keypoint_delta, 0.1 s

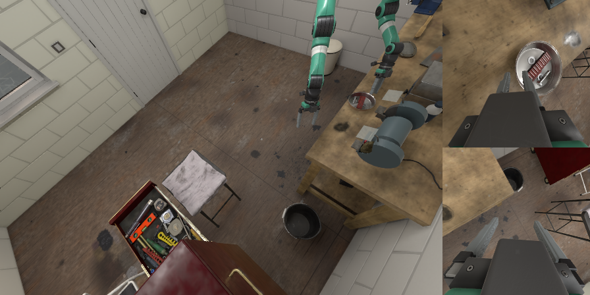R 292 938 616, -8 94 -34, -97 -16 -20, 80. L 769 1044 868, -19 87 -46, -90 -34 -28, 26. Base. Camera 1106, -18 86 48, 98 21 0

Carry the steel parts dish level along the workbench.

R500500500 L496516491501500501501500501 B500500500
